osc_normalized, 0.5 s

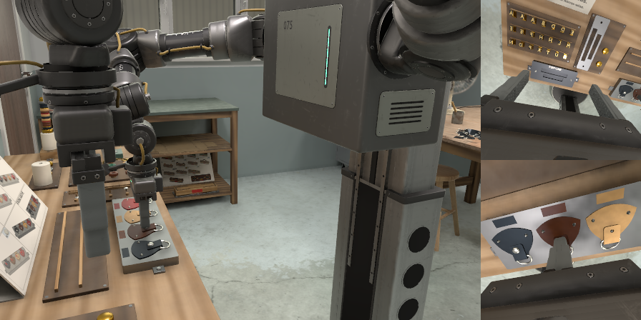R 415 -215 36, 0 0 -100, -4 -100 0, 0. L 534 250 273, 0 0 -100, 0 -100 0, 110. Base. Camera 539 655 450, -38 -88 -29, -92 39 1

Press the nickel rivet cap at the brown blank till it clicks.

[0.003, -0.083, 0.107, 0.000, -0.003, -0.013, 0.65, 0.000, 0.000, 0.000, 0.000, 0.000, 0.000, -1.00, 0.000, 0.000, 0.000]
